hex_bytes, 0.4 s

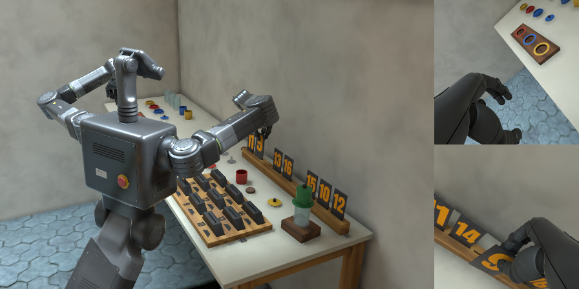R 193 669 1620, 0 100 0, 90 0 44, 0, tips 15 38 124, 23 51 125, 6 52 125, -10 41 59, -22 41 53. L -472 560 1795, 0 100 0, 36 0 -93, 49, tips 15 -15 125, 24 -79 126, 6 -78 125, -10 -40 66, -21 -39 60. Base. Camera 850, 0 40 92, 100 1 0

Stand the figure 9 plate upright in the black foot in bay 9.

81C74F7FA7FC8027DBFFF8008008008008008008008008008018087F07FC80B7E98007FE8028008008007EB800800800800800800800800800800800800800800800800800800
